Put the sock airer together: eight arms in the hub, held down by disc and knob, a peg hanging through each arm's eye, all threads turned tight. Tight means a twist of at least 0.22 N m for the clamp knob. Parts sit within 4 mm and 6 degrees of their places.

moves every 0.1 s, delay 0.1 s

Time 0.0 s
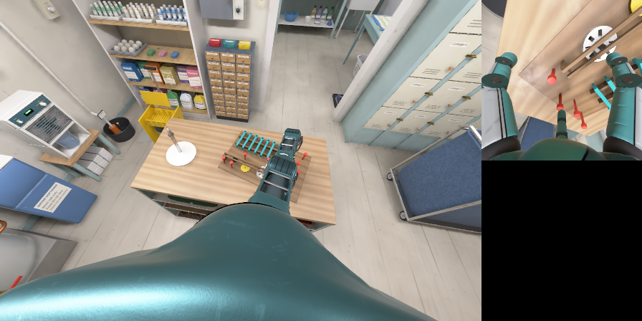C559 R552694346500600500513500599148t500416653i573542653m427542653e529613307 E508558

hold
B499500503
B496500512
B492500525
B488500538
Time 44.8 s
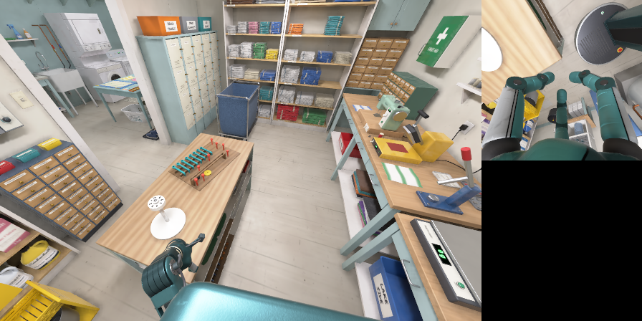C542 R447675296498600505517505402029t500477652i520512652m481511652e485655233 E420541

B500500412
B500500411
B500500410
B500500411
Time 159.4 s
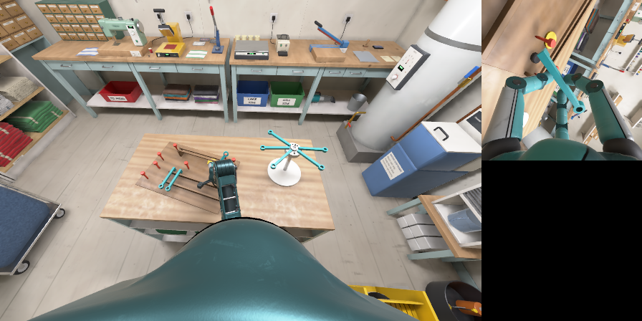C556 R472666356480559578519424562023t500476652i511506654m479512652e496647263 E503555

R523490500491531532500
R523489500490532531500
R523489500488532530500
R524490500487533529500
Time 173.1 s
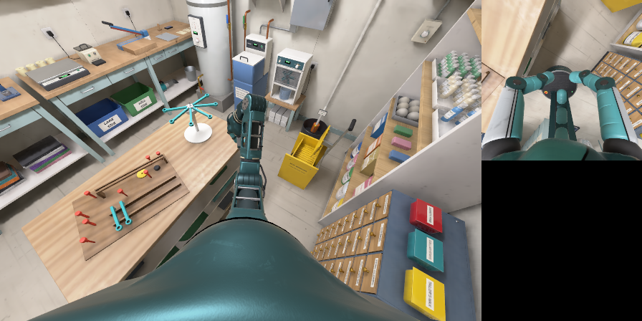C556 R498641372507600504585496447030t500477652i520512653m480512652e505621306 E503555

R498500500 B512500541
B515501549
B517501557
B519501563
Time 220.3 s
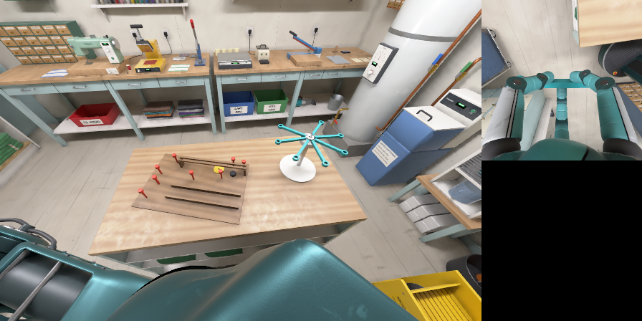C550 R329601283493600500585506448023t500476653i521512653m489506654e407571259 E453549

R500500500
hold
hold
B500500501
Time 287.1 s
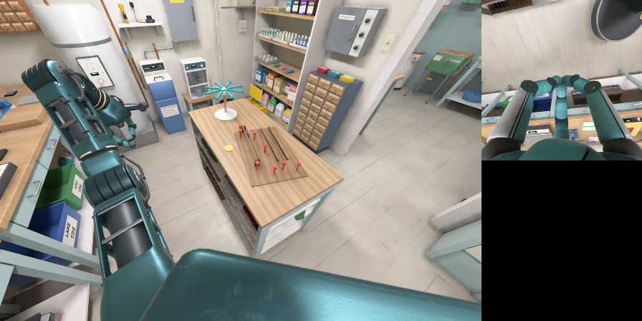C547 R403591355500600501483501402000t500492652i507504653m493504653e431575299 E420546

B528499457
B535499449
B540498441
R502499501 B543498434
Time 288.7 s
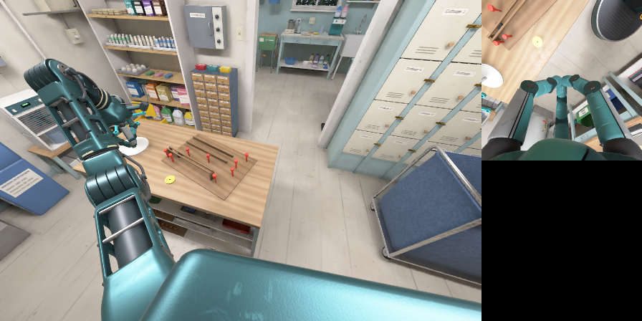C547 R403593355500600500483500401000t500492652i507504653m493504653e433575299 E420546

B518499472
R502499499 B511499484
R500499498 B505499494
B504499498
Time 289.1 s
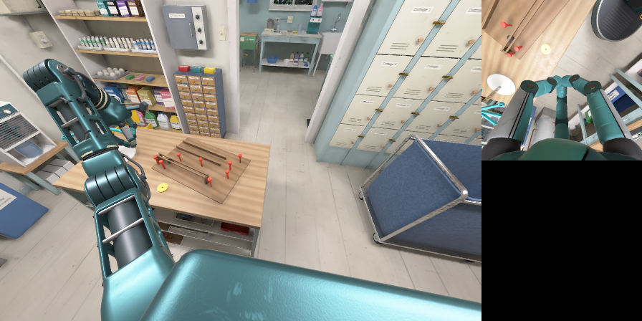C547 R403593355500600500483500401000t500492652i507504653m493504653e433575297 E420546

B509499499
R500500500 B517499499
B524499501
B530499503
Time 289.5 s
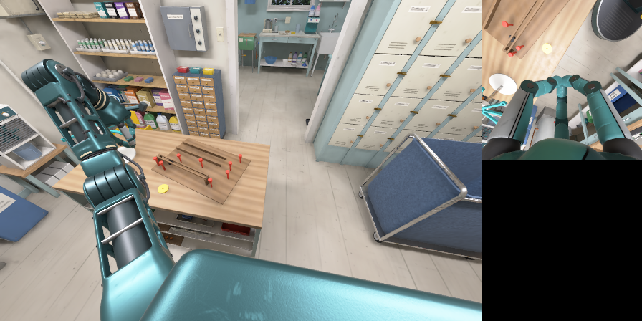C547 R403592355500600501483501401000t500492652i507504653m493504653e431575297 E420546

B537500505
B543500505
B548500504
B553500503
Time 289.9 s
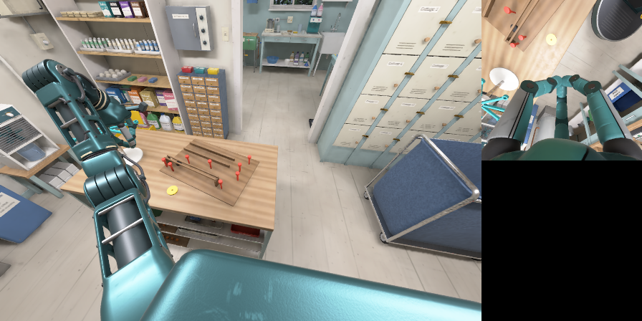C547 R403592355500600500483500401000t500492652i507504653m493504653e430575298 E420546

B558500503
B561500503
B565501503
B568501503
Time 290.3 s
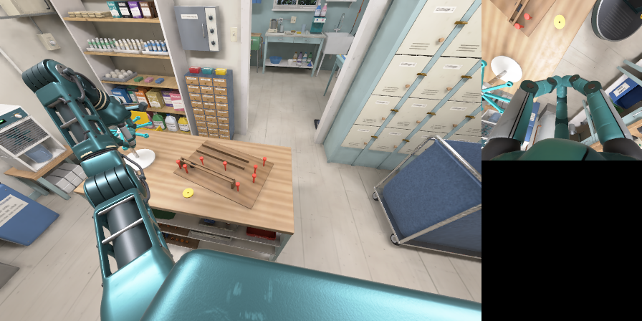C547 R403592355500600500483500401000t500492652i507504653m493504653e432575297 E420546

B571501501
B573501500
B574501500
B575501499
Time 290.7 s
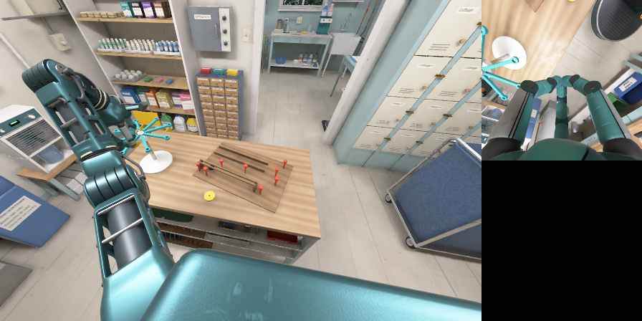C547 R403592355500600500483500401000t500492652i507504653m493504653e429575298 E420546

B574500499
B573500498
B571500499
B569500500
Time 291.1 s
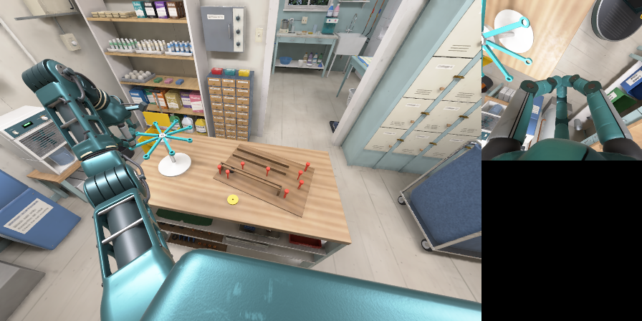C547 R403592355500600500483500401000t500492652i507504653m493504653e433575297 E420546

B566500500
B563500499
B559500499
B555500499
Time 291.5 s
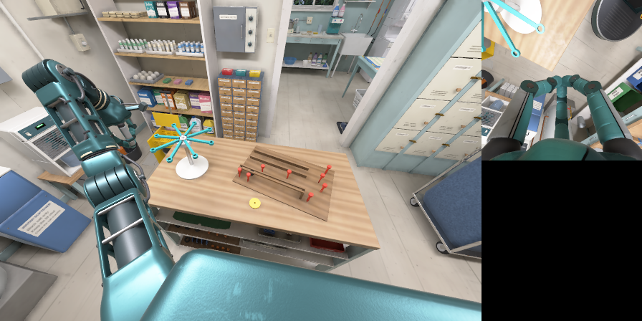C547 R403592355500600500483500401000t500492652i507504653m493504653e433575297 E420546

B550500500
B545500500
B538500500
B532500500
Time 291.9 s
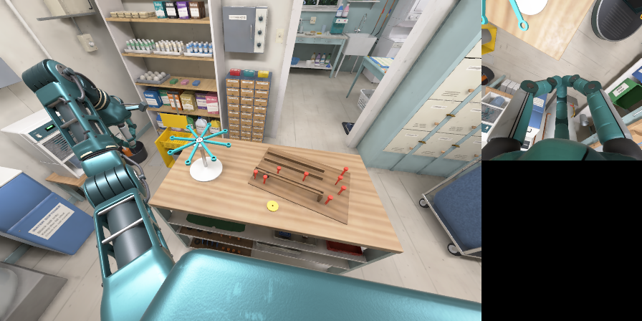C547 R403593355500600500483500401000t500492652i507504653m493504653e432575297 E420546

B526500500
B520500500
B513500500
Ri496498497
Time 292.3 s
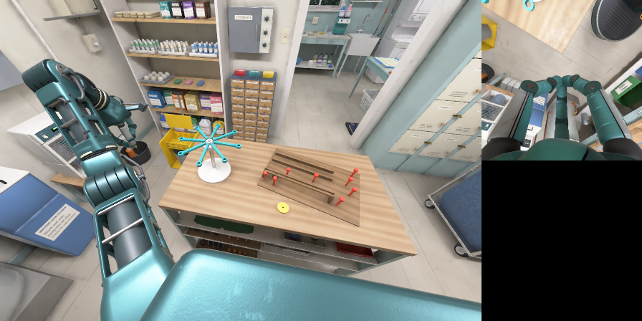C547 R403592355500600500483500401000t500492652i507504653m493504653e433575297 E420546

B501500496
B500500490
B500500483
B500500476
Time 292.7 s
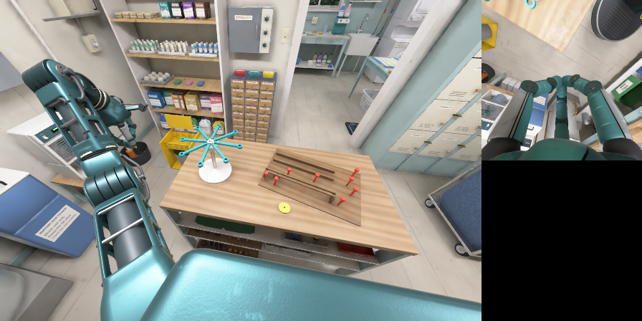C547 R403592355500600501483501401000t500492652i507504652m493504653e433575298 E420546

B500500469
R500500501 B500500462
B500500455
R502499500i495497498 B500500449
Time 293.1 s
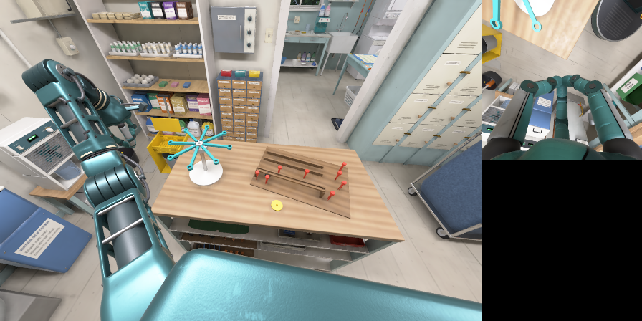C547 R403592355500600500483500401000t500492652i507504652m493504653e433575297 E420546

B500500444
R501500500 B500500440
B500500434
R501500501m504498497 B500500429
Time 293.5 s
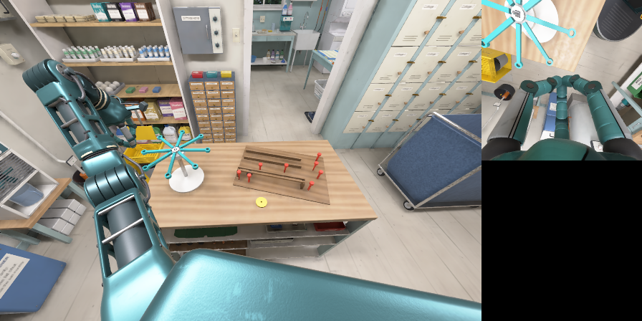C547 R403592355500600500483500401000t500492652i507504653m493504653e433575297 E420546

B499500425
B499500422
B500500419
Rm505497498 B500500416
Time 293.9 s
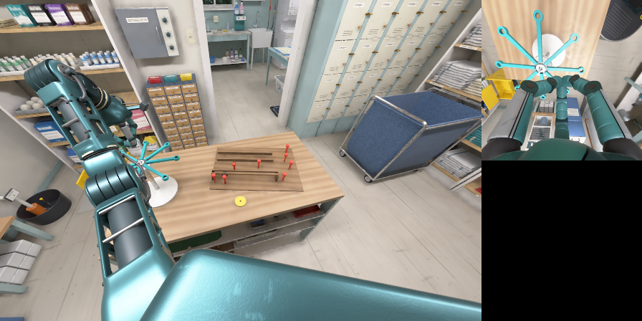C547 R404592356500600500483500401000t500492652i507504653m493504652e433575297 E420546

B500500416
B500500414
B500500414
B500500414
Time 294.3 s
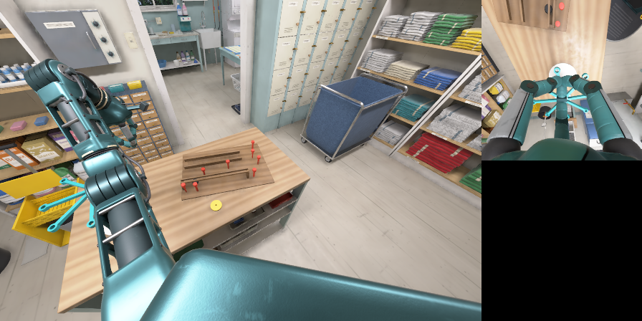C547 R404592356500600500483500401000t500492652i507504653m493504653e436575300 E420546

B500500415
B500500416
B500500418
B500500422
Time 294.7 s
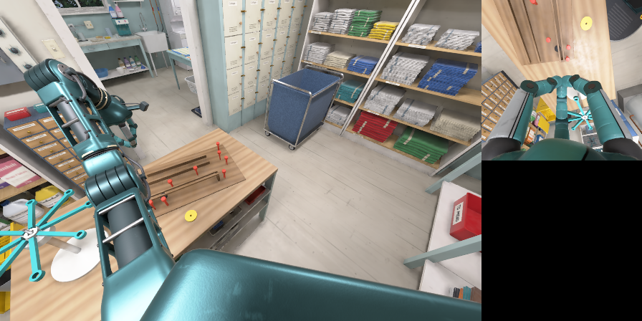C547 R404592356500600500483500401000t500492652i507504653m493504653e435575299 E420546

B500500425
B500500429
B500500434
B499500439
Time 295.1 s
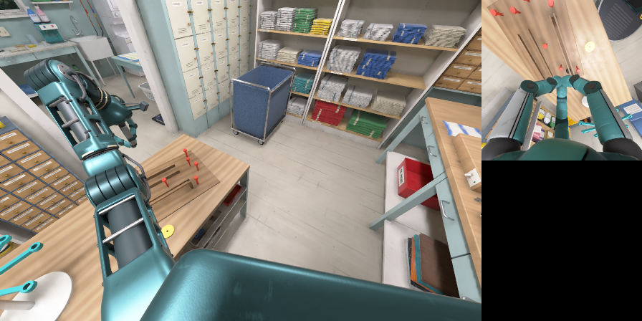C547 R404592356500600500483500401000t500492652i507504653m493504653e435575299 E420546

Rm505497497 B499500444
B500500450
R499500499 B500500456
B500500463
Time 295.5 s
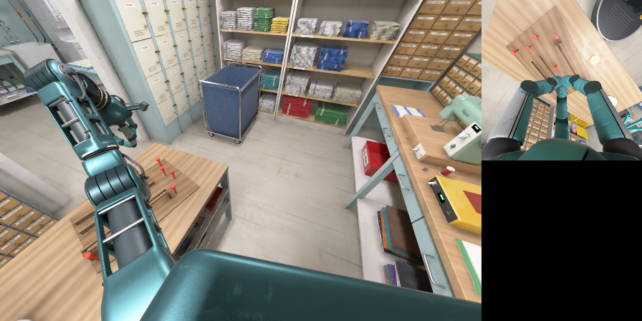C547 R403592356500600500483500401000t500492652i507504653m493504653e433575297 E420546

B500500470
R500499499 B500500477
B500500483
R499500498 B500500491
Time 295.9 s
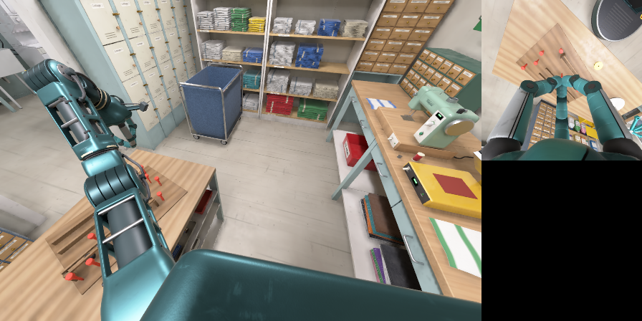C547 R403592355500600500483500401000t500492652i507504653m493504653e433575297 E420546

hold
R499500499
Rt500503498
hold
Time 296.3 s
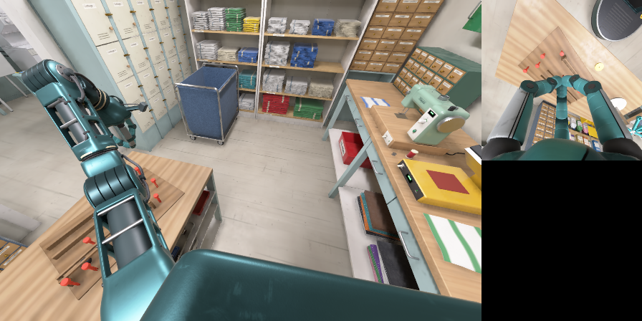C547 R403592355500600500483500401000t500492652i507504653m493504653e433575297 E420546

hold
E505501
E523502
E551503
E583505
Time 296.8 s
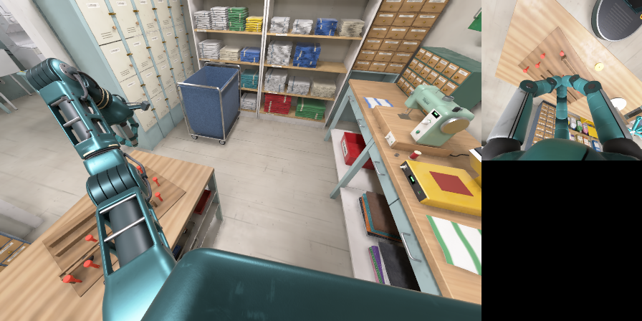C547 R409592360500600500478500402000t500492652i507504653m493504653e436575300 E423547

E613507
E637509
Rt500504499 E652510
Ri496498497 E659510
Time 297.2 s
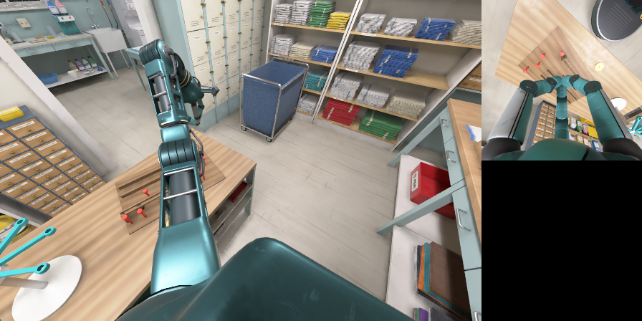C549 R467592384500600500442500418000t500492652i507504653m493504653e468575319 E445548

E657510
E644509
E623508
E594506
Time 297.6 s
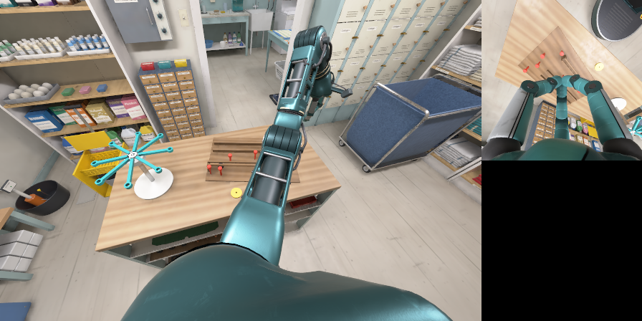C551 R570591372500600500404500472000t500492653i507504652m493504653e531574319 E484551

E560504
hold
hold
hold
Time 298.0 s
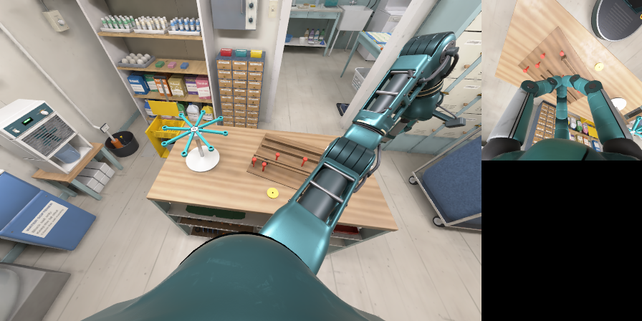C553 R613590341500600500400500505000t500492653i507504652m493504653e559573304 E503552

Ri495497498
hold
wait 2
B500500507
B500500522
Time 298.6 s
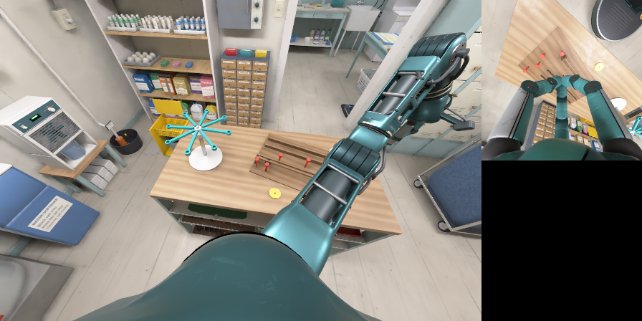C553 R613590340500600500400500506000t500492653i507504653m493504653e559573304 E503552

R499500501 B500500538
R497500502 B500500545
B500500539
B500500522
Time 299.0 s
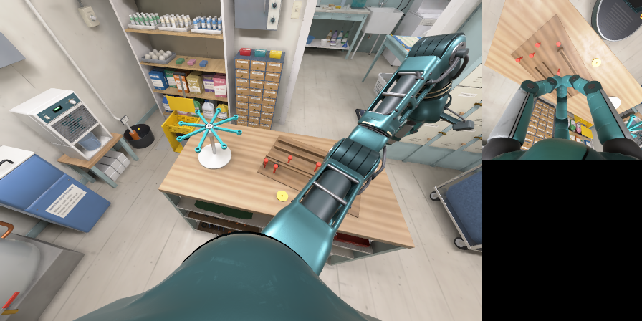C553 R613590340500600500400500506000t500492653i507504653m493504653e558573304 E503552

R502500498 B506500509
B520500506
B534500512
B541501516
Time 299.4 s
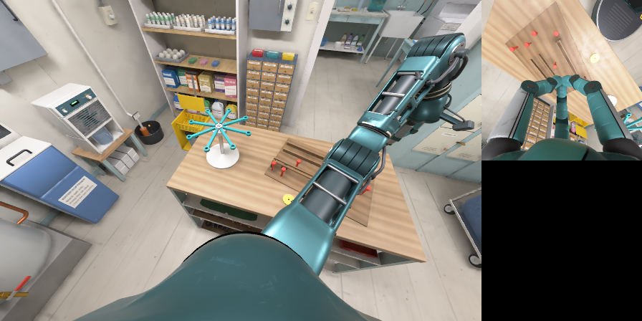C552 R613590340500600501400500506000t500492653i507504653m493504653e559574309 E503552

B538501516
B526500510
B511500499
B503500484
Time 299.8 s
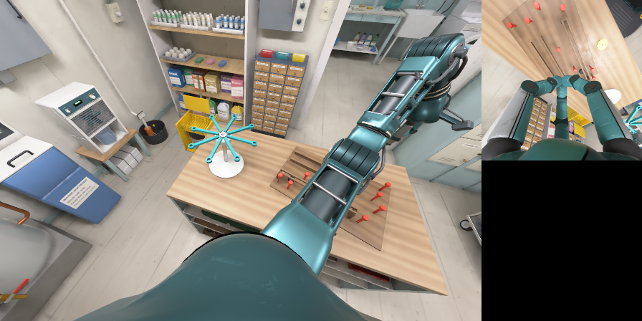C553 R613591339501600499400501506000t500492653i507504653m493504653e559573300 E503552

B503500465
R502498496 B506500450
B508500447
R501503506 B508500454
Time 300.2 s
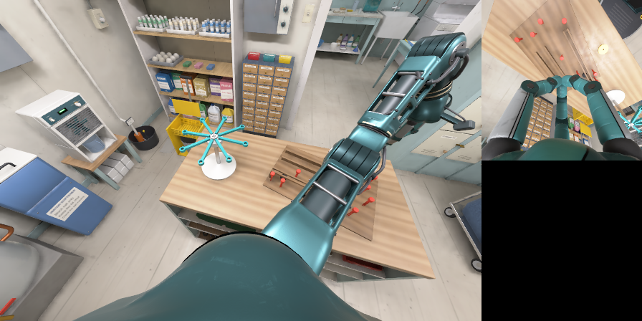C552 R614590340501600500400501506000t500492653i507504653m493504653e561573304 E503552

B505500470
R499498497
R497497497
R497499500
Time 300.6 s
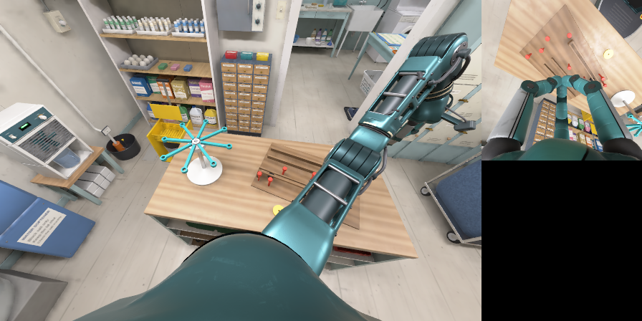C553 R613590340500600500400500506000t500492653i507504653m493504653e559573304 E503552

hold
hold
hold
hold
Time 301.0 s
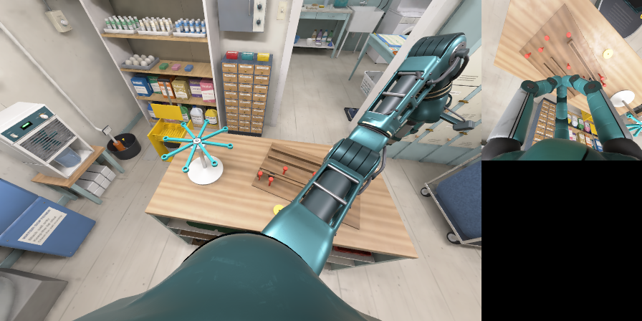C553 R613590340501600500400501506000t500492653i507504653m493504653e559573303 E503552

hold
hold
hold
R494506502t500501499i497498498m503498498
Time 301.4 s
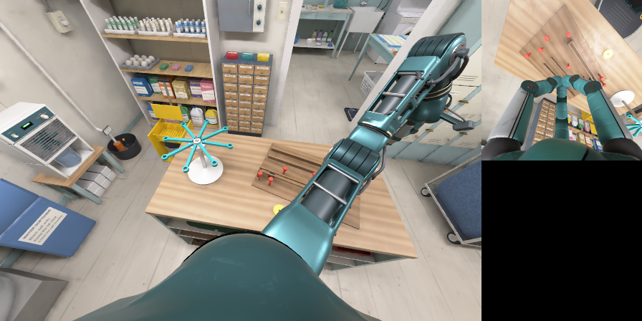C553 R613590340500600500400500506000t500492653i507504653m493504653e559573304 E503552

R486513503500498500500t500489501i509505501m491505501
R474526502500495500500t500474501i524514501m475514501
R465539499500492500500t500472500i530517500m470518500
R459549496500488500500t500476499
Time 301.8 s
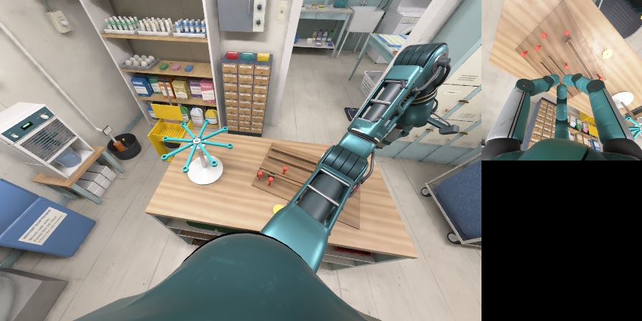C553 R606598341501600500400501501030t500475654i520511654m480511654e554589304 E503552

R456554493499485501500
R456555489499484501500m496503499
R457555487499484501500i501501500
R457554486500484501500
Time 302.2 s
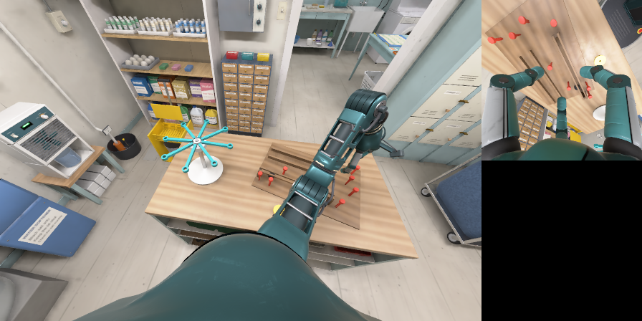C553 R590618338501600500402501482069t500458653i537521653m463522652e545610300 E503552

R456554486500484501500
R457554485500486501500m501500500
R457554483499488501500
R456552482500493501500t500501500i499499500
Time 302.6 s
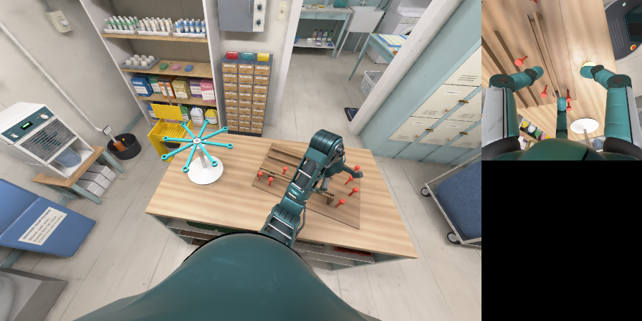C553 R571641331501600500408501460069t500458653i537521653m463522652e529632287 E503552

R457551481
R458551480
R461548481
R471539485
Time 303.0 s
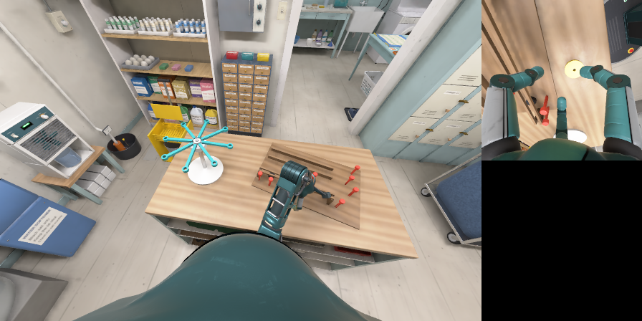C553 R550666322500600500411500455067t500458653i536521653m463521652e510648263 E503552

R483528491
R493518496
R498510500
R500504501
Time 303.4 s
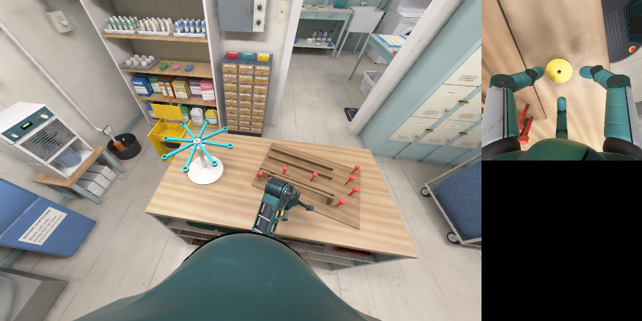C553 R544677319500600500411500455067t500458653i536521653m463521652e506650256 E503552

hold
hold
hold
hold
R502505501
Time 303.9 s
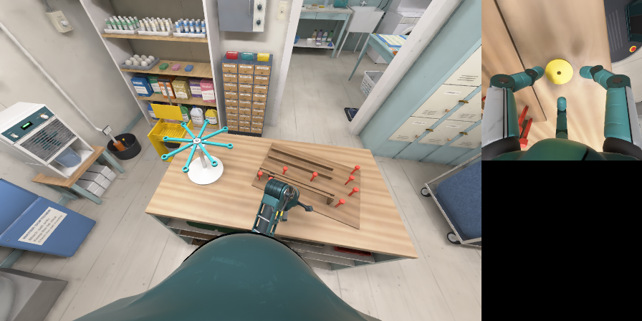C553 R544678319500600500411500455067t500458653i536521653m463521652e506650256 E503552

R503510502500499500500
R502516502
R501519501
R501515500
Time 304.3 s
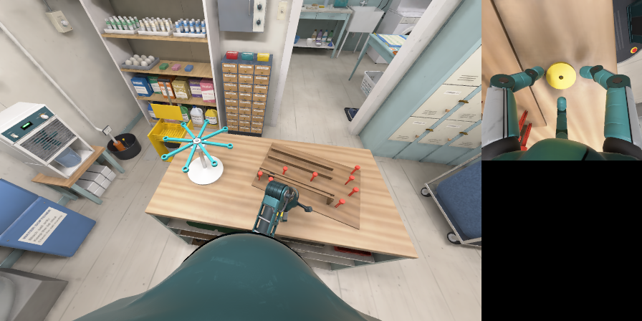C553 R545683320500600500411500454067t500458653i536521653m463521652e505650256 E503552

R501509500
R500504500
hold
hold
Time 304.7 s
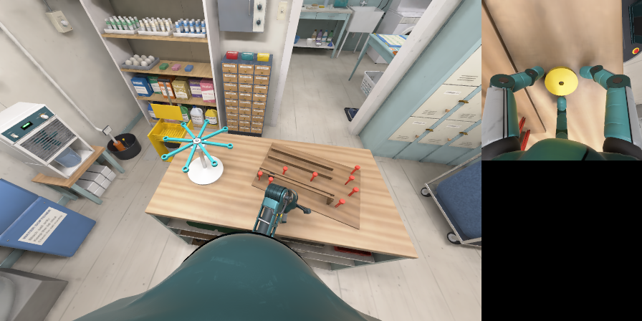C553 R545686320500600500411500454067t500458653i536521652m463521652e505650254 E503552

Rt500503500i498499500m502499500
Rt500505500i496497500m504498500
Rt500505500
Rt500505500i496497500m504498500
Rt500505500i496497500m504498500
